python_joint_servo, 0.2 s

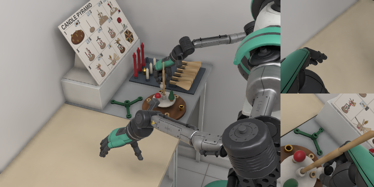R joints 10 40 -34 111 17 -64 36, 442 -177 128, 0 -1 -100, 99 12 0, 6, tips 15 32 124, 16 61 126, 7 44 63, -10 42 56, -22 42 51. L joints 63 92 -86 122 49 -41 49, 406 359 227, -1 0 -100, -100 0 1, 96, tips 15 12 123, 21 -106 124, 4 -106 125, -13 -107 122, -28 -104 102. Torso joints 443. Base. Camera 45 1028 1075, 31 -72 -62, -93 -35 -6
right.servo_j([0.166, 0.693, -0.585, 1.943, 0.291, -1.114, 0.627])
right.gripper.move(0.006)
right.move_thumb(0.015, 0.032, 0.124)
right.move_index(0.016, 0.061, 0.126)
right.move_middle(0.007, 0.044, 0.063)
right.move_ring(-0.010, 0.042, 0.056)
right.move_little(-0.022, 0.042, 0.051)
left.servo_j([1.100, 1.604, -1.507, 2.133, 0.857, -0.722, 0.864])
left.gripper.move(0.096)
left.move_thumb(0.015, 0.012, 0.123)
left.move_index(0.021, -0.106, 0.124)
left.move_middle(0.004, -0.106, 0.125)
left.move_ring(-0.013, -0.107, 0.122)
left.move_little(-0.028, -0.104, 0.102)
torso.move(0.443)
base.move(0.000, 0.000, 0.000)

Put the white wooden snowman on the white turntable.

right.servo_j([0.159, 0.684, -0.592, 1.925, 0.283, -1.092, 0.627])
right.gripper.move(0.000)
right.move_thumb(0.017, 0.043, 0.121)
right.move_index(0.017, 0.050, 0.122)
right.move_middle(0.007, 0.045, 0.063)
right.move_ring(-0.011, 0.043, 0.055)
